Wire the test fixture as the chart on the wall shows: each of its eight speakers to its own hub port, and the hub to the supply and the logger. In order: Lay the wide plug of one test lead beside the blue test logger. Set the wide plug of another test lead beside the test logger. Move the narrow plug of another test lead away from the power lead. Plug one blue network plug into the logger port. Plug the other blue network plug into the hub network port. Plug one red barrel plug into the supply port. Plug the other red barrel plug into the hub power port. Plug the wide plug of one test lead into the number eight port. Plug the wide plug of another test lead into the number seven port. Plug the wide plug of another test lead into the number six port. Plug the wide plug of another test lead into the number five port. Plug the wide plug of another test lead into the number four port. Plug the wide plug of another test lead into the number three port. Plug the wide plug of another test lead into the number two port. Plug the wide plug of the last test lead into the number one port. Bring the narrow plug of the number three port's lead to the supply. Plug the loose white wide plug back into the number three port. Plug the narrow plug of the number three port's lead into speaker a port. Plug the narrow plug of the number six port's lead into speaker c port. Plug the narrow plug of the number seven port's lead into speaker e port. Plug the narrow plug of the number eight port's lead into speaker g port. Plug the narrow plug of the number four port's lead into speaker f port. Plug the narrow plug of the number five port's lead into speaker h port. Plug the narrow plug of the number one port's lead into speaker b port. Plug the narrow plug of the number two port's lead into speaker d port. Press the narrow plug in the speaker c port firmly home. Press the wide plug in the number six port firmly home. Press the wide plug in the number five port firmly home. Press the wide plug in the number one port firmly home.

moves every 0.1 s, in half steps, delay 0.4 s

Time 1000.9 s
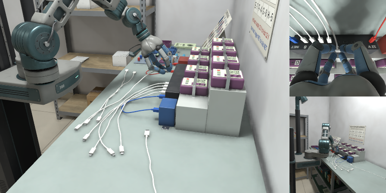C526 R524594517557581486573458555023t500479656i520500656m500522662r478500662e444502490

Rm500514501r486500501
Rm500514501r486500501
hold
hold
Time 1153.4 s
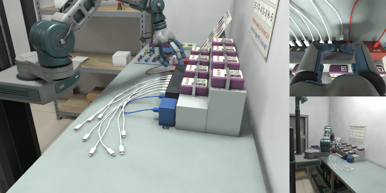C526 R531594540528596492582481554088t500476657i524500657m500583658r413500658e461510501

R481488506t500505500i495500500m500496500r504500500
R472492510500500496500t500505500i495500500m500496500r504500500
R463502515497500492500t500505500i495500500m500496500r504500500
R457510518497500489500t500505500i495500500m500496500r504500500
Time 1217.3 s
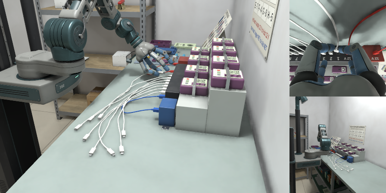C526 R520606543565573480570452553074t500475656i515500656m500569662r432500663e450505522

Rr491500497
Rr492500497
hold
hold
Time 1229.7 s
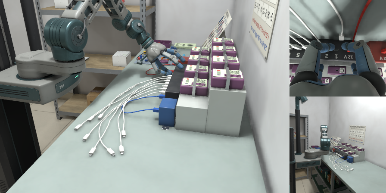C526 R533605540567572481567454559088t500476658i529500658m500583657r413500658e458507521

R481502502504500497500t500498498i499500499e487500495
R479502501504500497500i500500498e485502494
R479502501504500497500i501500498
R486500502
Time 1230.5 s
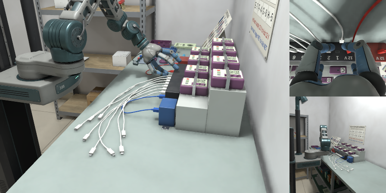C526 R528606540568571483565451557088t500475657i529500658m500583657r413500658e454507520

Rt500511500i493500501
hold
Ri493500501
Ri492500500
Ri491500499
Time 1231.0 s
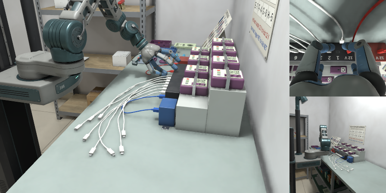C526 R528606540569571483566450557088t500475657i530500658m500583657r413500658e454507520

Ri492500499
Ri495500499
hold
hold
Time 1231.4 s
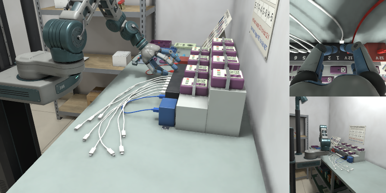C526 R528606540569571483566450557077t500486657i522500659m500583657r413500658e454507520

R503500499
R504500500
R508500497
R511500497
R513500496
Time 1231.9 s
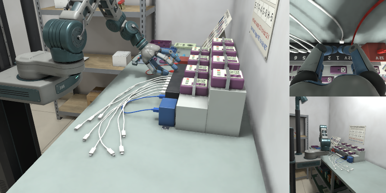C526 R528606540569571483566450557077t500486657i514500658m500583657r413500658e454507520

R513498496
R511498497
R508498497
hold
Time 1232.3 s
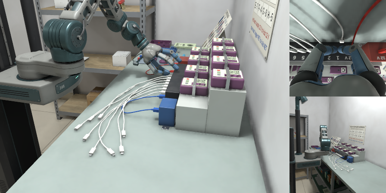C526 R529606540568571483566450557077t500486657i514500658m500583657r413500658e455507520

hold
hold
hold
hold
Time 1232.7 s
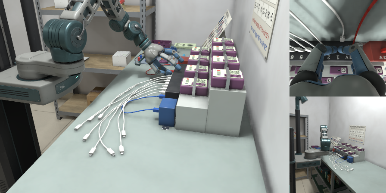C526 R532606539568571483566450557077t500486657i514500658m500583657r413500658e456508520

R497502501
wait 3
Rt500489500i507500500
hold
Rt500492500i507500500
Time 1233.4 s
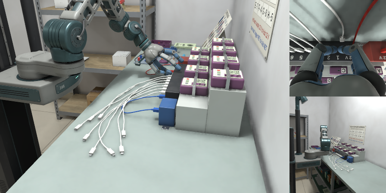C526 R531606539569571483566450557077t500486657i514500658m500583657r413500658e456508520

Ri506500500
Rt500498501
Rt500498501
Rt500497501
hold
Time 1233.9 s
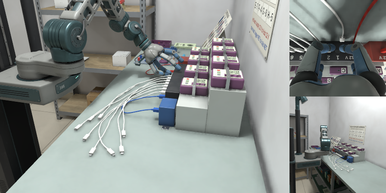C526 R531606539569571483566450557087t500476657i521500658m500583657r413500658e456508520

Rt500498501
Rt500499500
Rt500500501
Rt500501500
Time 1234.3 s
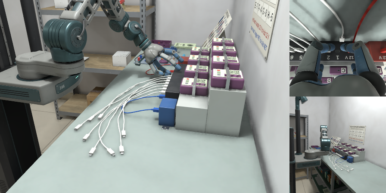C526 R531606539569571483566450557088t500475658i524500658m500583657r413500658e456508520

Rt500502500
R498494499t500502499
R497488501t500501498
R495478502501498507500t500500498
R496470503503500515500t500499500
R500466500508500529500
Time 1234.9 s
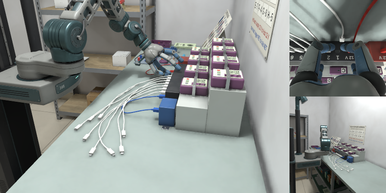C526 R531606539568571483566450557088t500476658i524500658m500583657r413500658e456508520

R504466500510500541500t500499501
R508466497512500547500
R507470499512500547500
R507476499509500536500
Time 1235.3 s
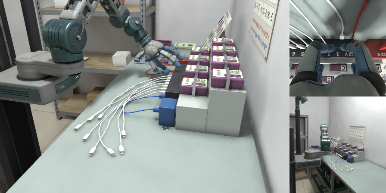C526 R530602539565574483568453556087t500477656i524500658m500583657r413500658e455504516

R504484500506500523500
R502492501504498513500
R500498500
hold
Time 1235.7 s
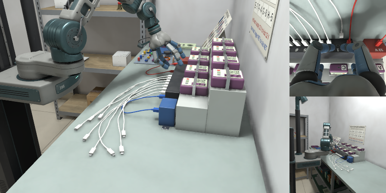C526 R531595539536593491581474553088t500476657i524500658m500583657r413500657e462499505

hold
R495494502t500504500i495500500m500495500r505500500
R490490502
R478488504499500497500t500504500i495500500m500495500r505500500
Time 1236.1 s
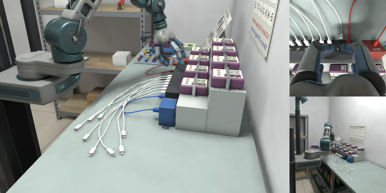C526 R531594539528596493582480553088t500476657i524500658m500583657r413500657e463499504

R466492505498500495500t500504500i494500500m500495500r505500500
R453498503497500492500t500504500i495500500m500495500r505500500
R447508502497502492500t500504500i494500500m500495500r504500500
R445518501497500489500t500504500i494500500m500495500r504500500
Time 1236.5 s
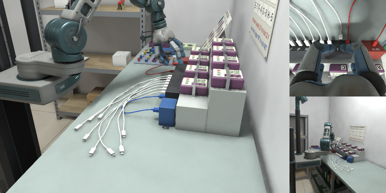C526 R530593540528596493582480553081t500479657i521500658m500579657r417500658e462498504

R446526500497500489500t500504500i494500500m500494500r504500500
R455532495497500492500t500504500i494500500m500494500r504500500
R468534493498500495500t500505500i494500500m500494500r505500500
R481528493t500505500i495500499m500494500r505500500
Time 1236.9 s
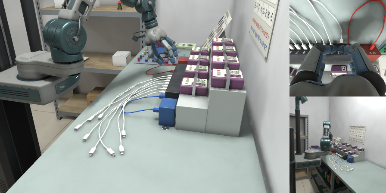C526 R520593541534594491581475553070t500484657i514500658m500573657r423500658e454494503

R490520493t500506500m500494500r505500500
R496512495t500506499m500495500r505500500
Rm500495500r505500500
Rm500495500r505500500
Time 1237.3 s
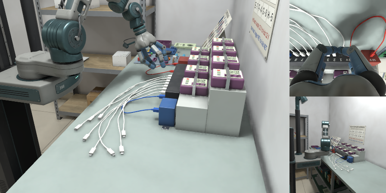C526 R512599540539591490579472554060t500488658i510500659m500567657r427500658e451494505

Ri496500498m500495500r505500500
Rt500504498m500495500r505500500
Rm500495500r505500500
Ri496500498m500495500r505500500
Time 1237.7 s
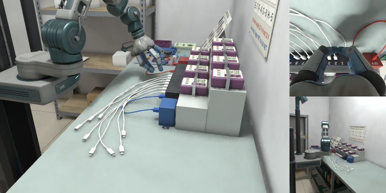C526 R511602539540591490579472554052t500489660i510500659m500560657r433500658e451495505

Ri497500498m500495500r505500500
R503502499m500495500r505500500
R504506497t500503498m500495500r505500500
R506512496m500495500r505500500
R507516495m500495500r505500500
R509516496m500495500r505500500
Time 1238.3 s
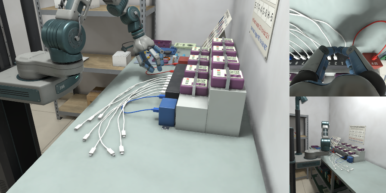C526 R511602539539591490579472554042t500489659i510500659m500551657r443500658e451495505

R506514496502500501500i497500498m500495500r505500500
R504508497m500495500r505500500
Rm500495500r505500500
Ri498500499m500495500r505500500
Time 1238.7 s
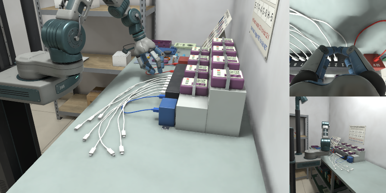C526 R512605538539591490580472554037t500489659i510500659m500545657r448500658e453496506

Rt500502499m500495500r505500500
Rt500500499m500495500r505500500
Rm500495500r506500500
Rm500495500r506500500
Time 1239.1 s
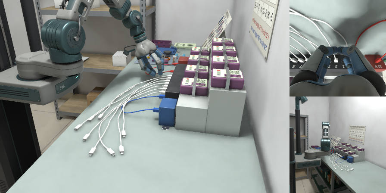C526 R513606538539592490580472553031t500489659i511500659m500539657r454500658e453497506

Rt500500499m500495500r506500500
Ri500500499m500495500r506500500
Rt500499499m500495500r506500500
Rt500499499i500500499m500495500r506500500
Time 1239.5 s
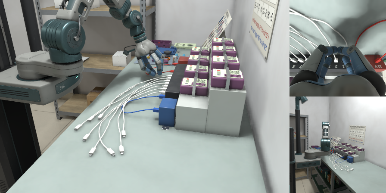C526 R513606538539592490580472553027t500488659i511500659m500534657r460500658e453497506

Rt500499500i500500499m500495500r506500500
Rt500498500i501500499m500495500r505500500
Rt500498500m500495500r506500500
Ri501500500m500495500r505500500
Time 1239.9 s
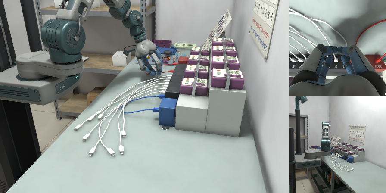C526 R513606538539592490580472553022t500487658i511500658m500528657r467500658e453497506

Ri501500500m500495500r506500500
Rt500499500i501500500m500495500r506500500
Rm500495500r506500500
Rm500495500r506500500
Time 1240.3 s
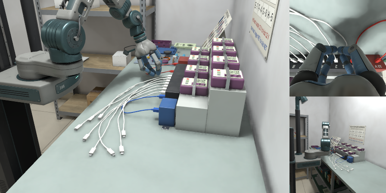C526 R513606538539592490580472553018t500484658i512500657m500521657r474500658e453497506

Rm500495500r506500500
R500502500m500495500r506500500
R500508500t500501500m500495500r506500500
R500516500m500495500r506500500
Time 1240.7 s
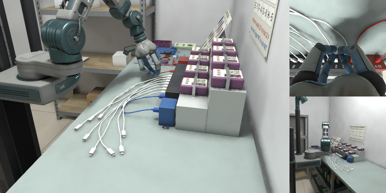C526 R513606538539592490580472553013t500484658i513500657m500516657r480500658e453497506

R500526500m500494500r506500500
R500532500r507500499
R500528500t500505498i493500497m500492495r508500495
R498520499t500515493i478500488m500477485r523500485e504516505
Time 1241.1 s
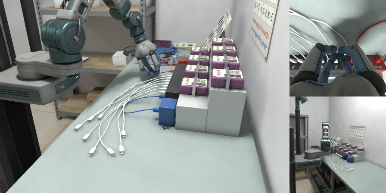C526 R513607538539592491580472553008t500484658i513500657m500511658r487500658e453497506

R496514500t500504500i495500500m500492498r509500498
R489508499t500502501m500493499r506500499
R483504498t500503501i495500500r508500499
R473504495500500500500t500505500i494500499r509500497
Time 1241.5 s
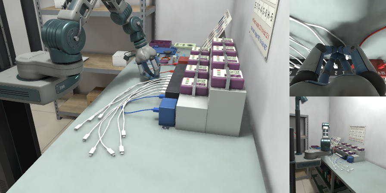C526 R513613538539592490580472553003t500487657i512500657m500510659r489500658e455500509

R465504493t500506499i493500499m500491497
R462506496t500507499i492500499
R460506495t500508498i491500498
R460506495t500508496i489500495m500485493r514500493
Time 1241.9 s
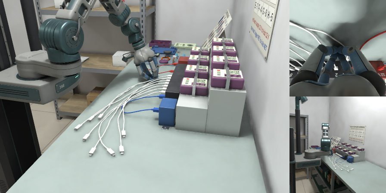C526 R510614537540591491580471553002t500489659i510500659m500510661r489500661e454500509

R458508494t500521487i471500480m500467478r533500479
R458508494t500531478i456500464m500453461r547500462
R461506493t500535473i451500455m500448451r552500452
R461506493i452500455r551500453
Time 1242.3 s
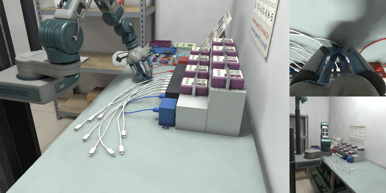C526 R502614537540591491579470553002t500490660i509500661m500511662r489500661e449498508

R461504493m500449452
R461504493
R461504493
R460504495
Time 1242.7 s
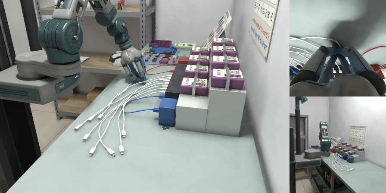C526 R494614536540591491579470553000t500491659i508500659m500509661r492500660e445497508

R460504495
R460504495
R460504495
R460504495
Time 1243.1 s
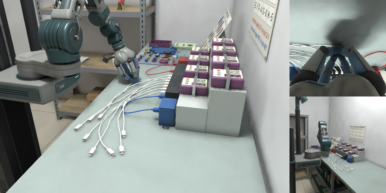C526 R486614535540591491579470553000t500491659i508500659m500509661r492500660e441495507

R460504495
R462504496
R462504494
R462504494
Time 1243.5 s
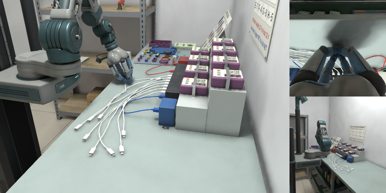C526 R478614534540591491579470553000t500491659i508500659m500509661r492500660e437494507

R469502495
R477500497
R489488499
R498474499
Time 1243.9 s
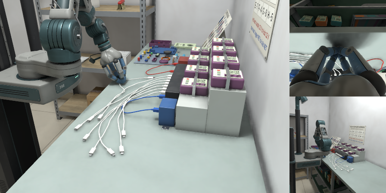C526 R471614534540591491579471553000t500491659i508500659m500509661r492500660e434493507

R504454500
R507442499
R504446500
R503460499t500503499i498500498m500497497r503500497
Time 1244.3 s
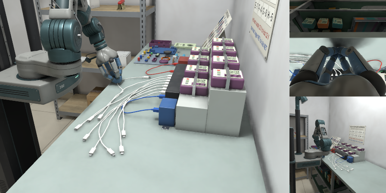C526 R467611533540591491580471553000t500491659i508500660m500509661r491500660e432491504

R502478501t500502499r502500497
Ri498500498m500497496
Rt500507496i490500494m500489493r510500494
Rt500508495i489500494r511500494
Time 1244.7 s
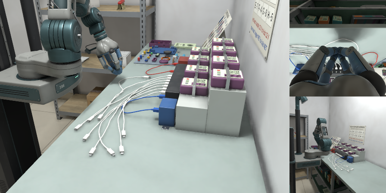C526 R468600533539592491580471553000t500491659i509500660m500510661r491500661e432487495

Rt500506496i492500495m500491495r508500495
Rr508500496
R507494504t500502498i496500497m500496497r504500497
R518488509t500493499i506500498m500506498r494500498
R536480518t500485499i514500499m500514498r486500498
R552474526500498500500t500486500i515500500m500514499r486500499
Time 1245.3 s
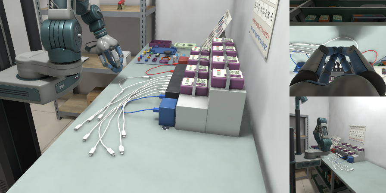C526 R468600533539591490580471553002t500490658i511500659m500511659r489500659e432487495

R568476535501496498500i510500500m500510500
R577484539499496497500m500504500r496500500
R580498541499496497500i501500500
R579510543t500501500
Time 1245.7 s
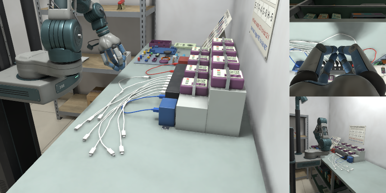C526 R474596536539591491580471553021t500479657i519500658m500519658r481500657e434486496

R573524537501496498500i499500500m500499500r501500500
R562532532
R546530524
R530522515502498496500t500501500i499500500
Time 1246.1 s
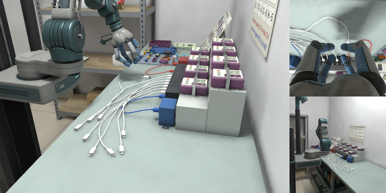C526 R488594543540591491578471556033t500474658i526500658m500526658r474500657e439489501

R514512507
hold
hold
R500508500497500501500
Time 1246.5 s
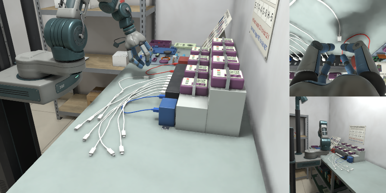C526 R502600551540591491577471557031t500475658i525500658m500525658r475500657e448495512

R500516500493500501500e504518513
R502526501490500502500e506520523
R500532500489500503500e512524533
R502536501490500502500
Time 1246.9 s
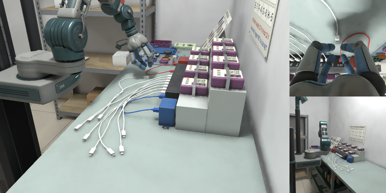C526 R503601551541591492576470557030t500476658i524500658m500525658r475500657e448495512

R500534500493500501500
R499526497
R500518500
R500510500
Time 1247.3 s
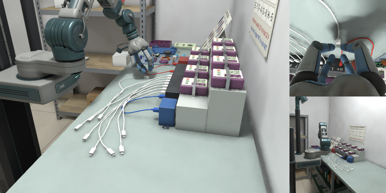C526 R504608551540590485577476559030t500476658i524500658m500525658r475500657e450500519

R500504500
hold
hold
hold
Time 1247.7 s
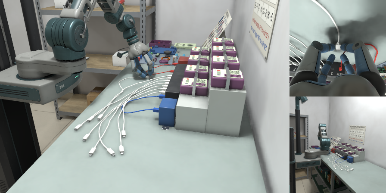C526 R504612551540590483577477560030t500476658i524500658m500525658r475500657e451503521

Rt500505500i495500500m500495500r505500500
Rt500506500
Rt500506500i495500500m500495500r505500500
Rt500506500i494500500m500495500r505500500
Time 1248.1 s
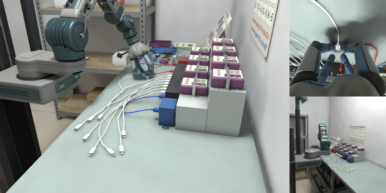C526 R504613551540590483577477560030t500476658i524500658m500525658r475500657e451503521

Rt500506500i494500500m500495500r505500500
Rt500506500i494500500m500495500r505500500
R500502500t500501499i494500499m500494500r505500500
Ri498500499m500494500r505500500
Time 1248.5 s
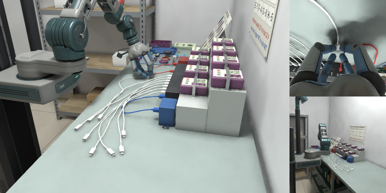C526 R504612551540590484577477560017t500483658i519500658m500519658r481500658e451503521

Rm500494500r505500500
Rm500494500r505500500
Rm500494499r506500499
Rt500504498i495500498m500495497r504500497
